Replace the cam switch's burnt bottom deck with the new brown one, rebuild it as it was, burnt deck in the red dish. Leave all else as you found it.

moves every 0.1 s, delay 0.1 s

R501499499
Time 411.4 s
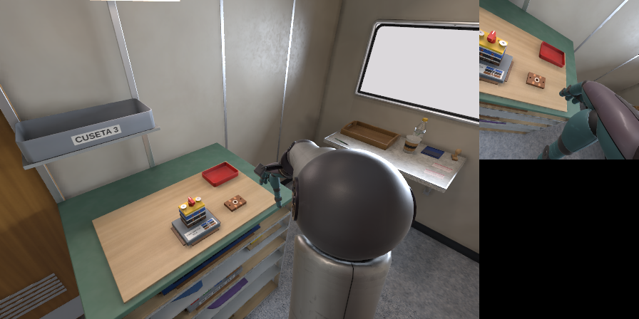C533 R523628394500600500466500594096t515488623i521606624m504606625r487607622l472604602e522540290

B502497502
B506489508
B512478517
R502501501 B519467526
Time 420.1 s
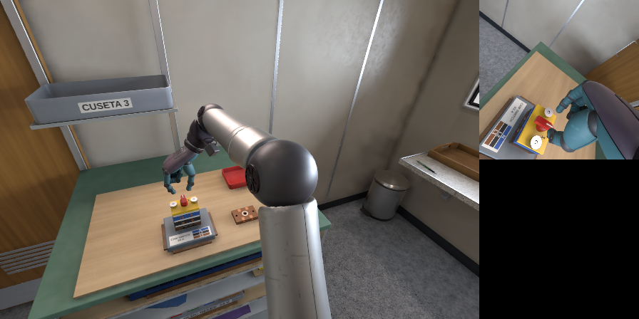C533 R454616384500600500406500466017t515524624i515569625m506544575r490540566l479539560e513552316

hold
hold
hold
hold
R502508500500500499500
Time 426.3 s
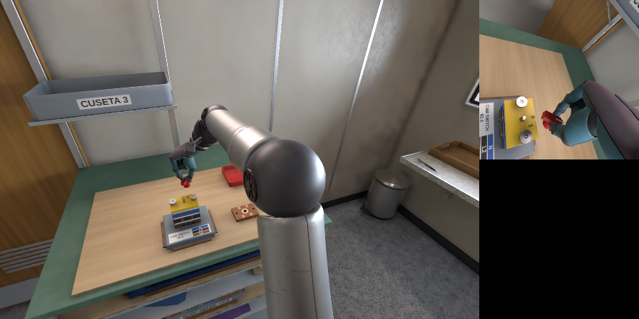C533 R455615396501600499408501538001t515535624i517557626m507545563r490543556l478542551e511547308

R503500521501537500500t503516495
R503501521501537500500i502485494
R503505522500536500500t503515495
R504515525501535500500
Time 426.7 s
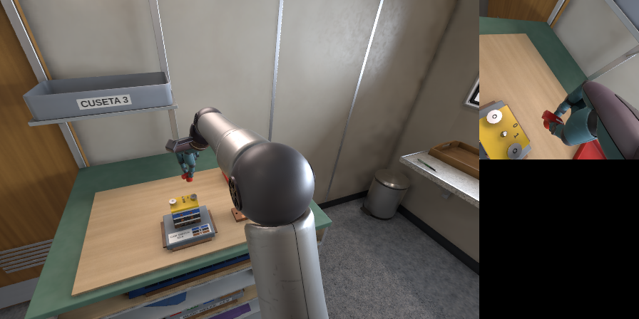C533 R456615404500600499432501573001t515535624i516558626m507545563r490543556l478542551e506546304

R504526528501532500500
R504542529501522500500e470520518
R504554527e477523526
R504562520
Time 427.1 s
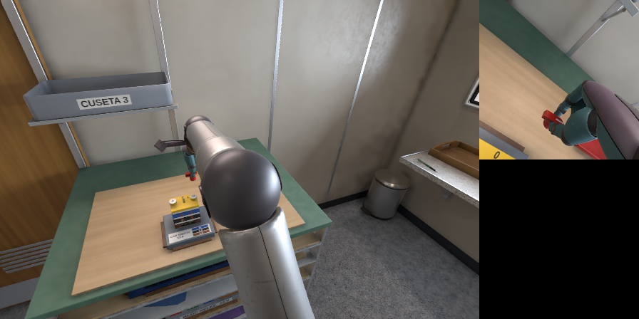C533 R457623413500600499463501593001t515535624i516557625m507545563r490543556l478542551e497550307

R503562512
R502551505
R502538501
R501521499
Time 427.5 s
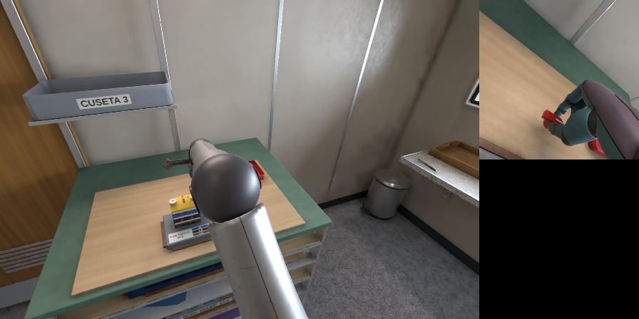C533 R458643418500600499466501594001t515535624i516557625m507545563r490543556l478542551e493557315

R501510499
hold
hold
R501500499
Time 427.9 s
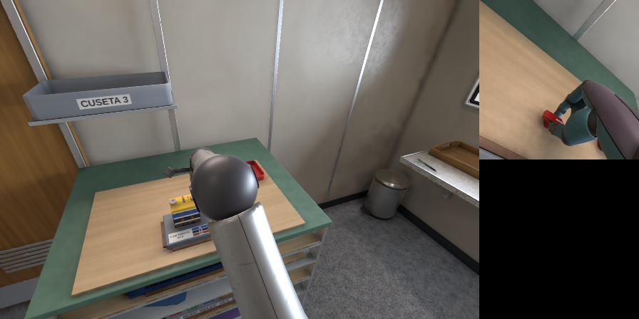C533 R458648419500600500466500594002t515535625i516557625m507545563r490543556l478542551e492558317

R501499499
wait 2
Rt501511496i502489496
Rt500504499i500496499
Rt500499500i500501500
Rt500497500i499503500
Rt500495500i499505500
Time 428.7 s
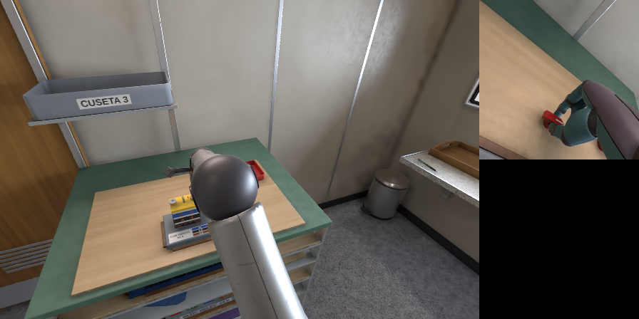C533 R458648419500600500466500594003t515534625i516558626m507545563r490543556l478542551e492558317

R501499500t500487499i499514499m500498503r500498503l501498504
Rt500489500m500499503r500497504l500499503
Rt500493500i500509500m500499507r500498507l501498506
Ri500502500m500499507
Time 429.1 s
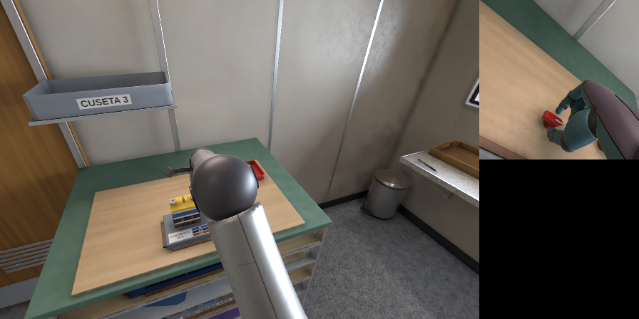C533 R458648419500600500466500594021t515522624i515571625m507544566r490541559l478540554e492558317

Rm499500507r500500504l500500503
Rl500500502
Rr500500502l500500502
R501498499m500500502r500500502
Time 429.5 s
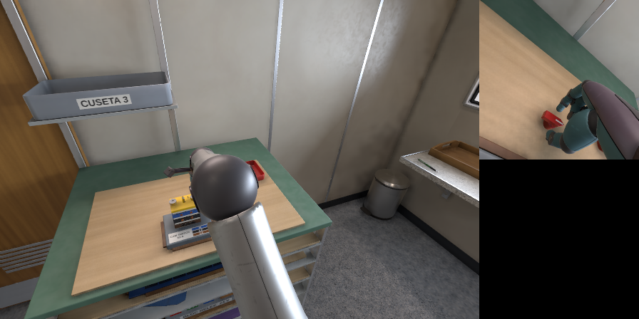C533 R458648419500600500466500594022t515521624i515572625m506543573r490540564l478539558e492558317

R501493499m500500501
R501486499
R501480499
R501476499500502500500
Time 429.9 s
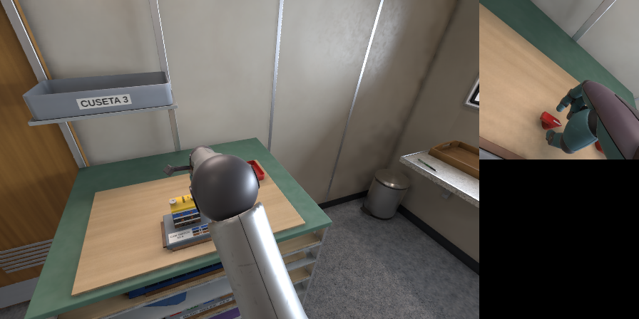C533 R458646419500600500466500594022t515521625i515572625m506543574r490540566l478539559e492558316

R501472497500508500500
R501468494500516500500
R502462492500523500500
R502458490500528500500
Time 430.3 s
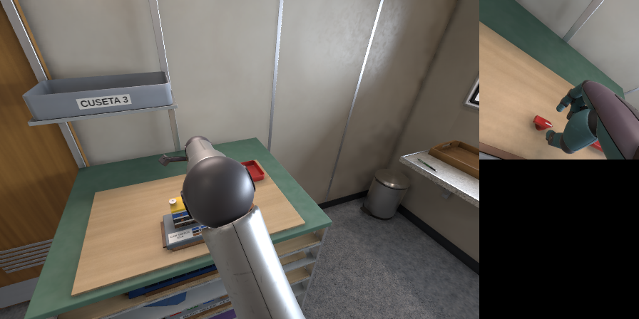C533 R458636418500600500477500597022t515521625i515572625m506543574r490540566l478539559e490556312

R503454488501530500500
R503455483501530500500
R505462469501526500500
R507471454500519500500
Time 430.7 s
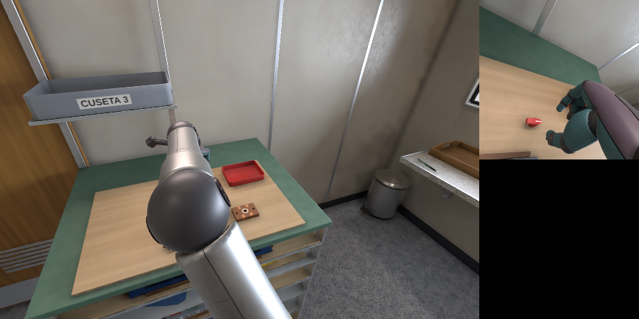C533 R458622413500600500511500599022t515521625i515572625m506543574r490540566l478539559e482555302

R509483441499511500500
R509494437499505500500
R508509446
R506521459
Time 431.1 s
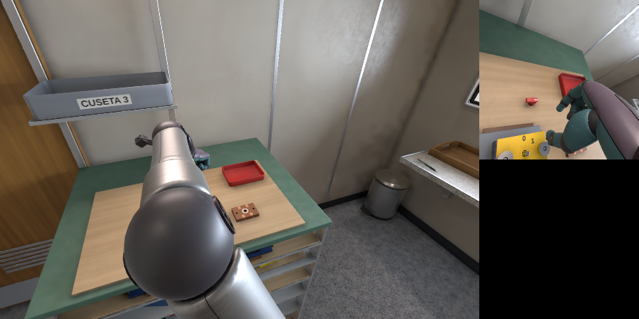C533 R461616395499600501524500597022t515521625i515572625m506543574r490540566l478539559e484548286

R504527477
R502526490
R502518498
hold
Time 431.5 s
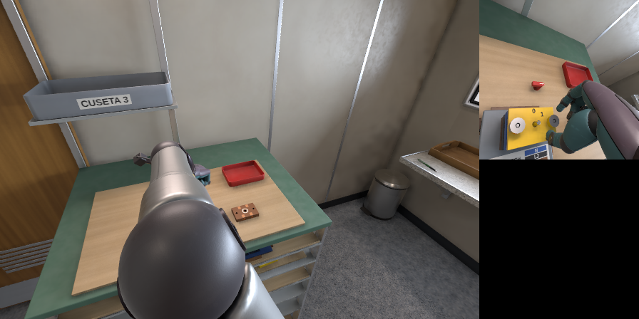C533 R461624387500600500524500597022t515521625i515572625m506543574r490540566l478539559e487546279

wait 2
R501499499
hold
Rt500512500i500490501
hold
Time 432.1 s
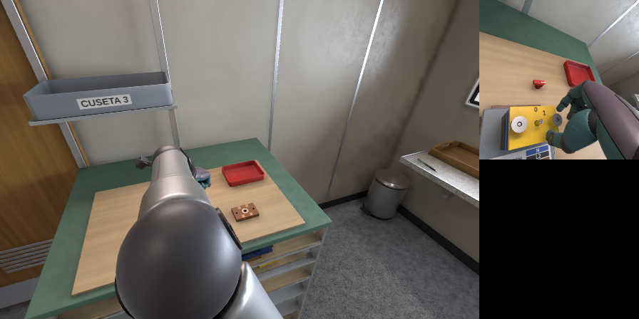C533 R461626387500600500524500597021t515521625i515572625m506543574r490540566l478539559e486546280

R502499500t500512500i501488500
Rt501505499i501494499
Rt501514495i502486495m500500498r500500498l501500499
Rt503524490i504477490m500500497r500500497l501500497
Rt503528488i505474488m500500497
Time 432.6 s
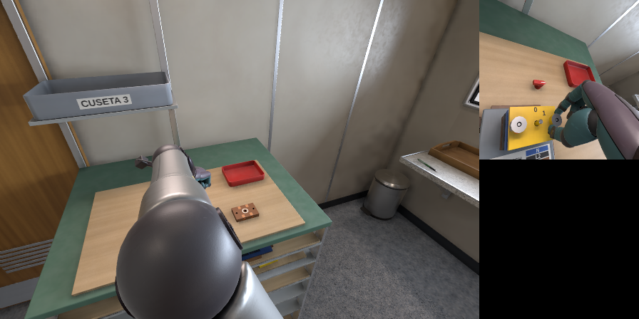C533 R462626387500600500524500597007t515531625i515562626m506543574r490540566l478539559e486546280

Rt504529488i505474488m500500497r500500497
Rm500500497r500500497l500500498
Rm500500497l501501498
Rm500500497r500500497l501501498
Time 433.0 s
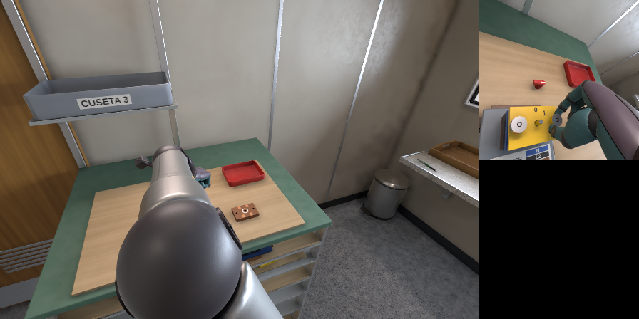C533 R462626387500600500524500597006t515532624i515561625m506544569r490540561l479539555e486546280

Ri505475489m500500497l500501498
R502498499500496500500m500500497r500501497l500500498
R502498499500488500500
R502498499500481500500m500500497l500501498
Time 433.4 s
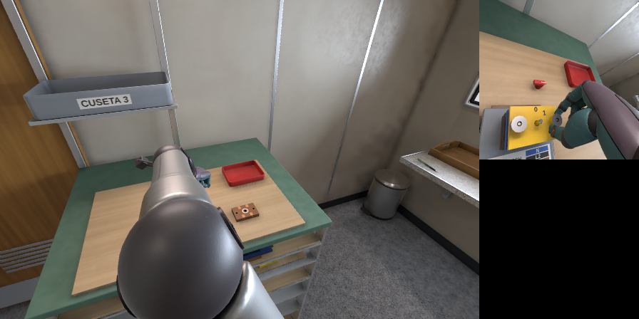C533 R462626387500600500522500598006t515532624i515561625m506544566r491541558l479540553e486546280

R502498499501477500500r499501498
R501499499501475500500
R501498500500475501500t501528489i505474489m500501499r499501499l500501499
R501498500500475501500
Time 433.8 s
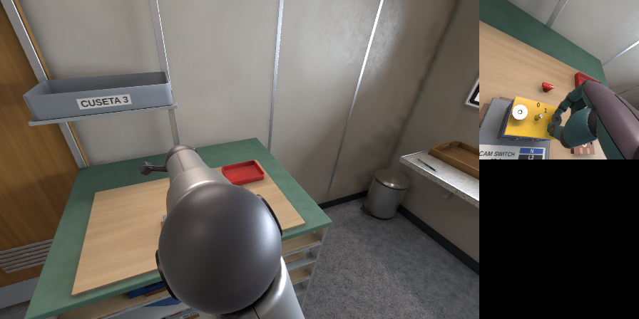C533 R462626387500600500495500600005t518533624i515561625m506544563r490542556l478541551e494543281

R501498500500475501500
R500498499500475500500
R501499499500475500500t499527488r500501500
R501499499500475500500
